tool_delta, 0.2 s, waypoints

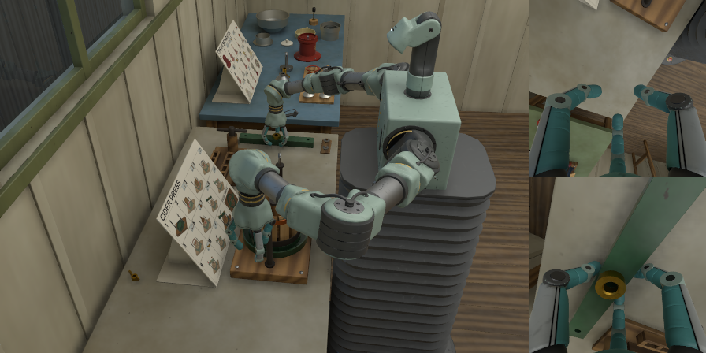R 19 1189 1854, -1 100 0, -16 0 -99, 44, tips 0 -35 147, 22 16 145, -23 16 145. L -47 880 899, 0 100 0, 70 0 72, 53, tips 0 35 147, 30 -18 146, -30 -17 147. Base. Camera 1926, -1 60 80, 100 2 0

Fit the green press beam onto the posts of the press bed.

R500500500500500500478t500527490i482484490m518484490 L500500500500500500501t500500500i500500500m500500500 B500500500
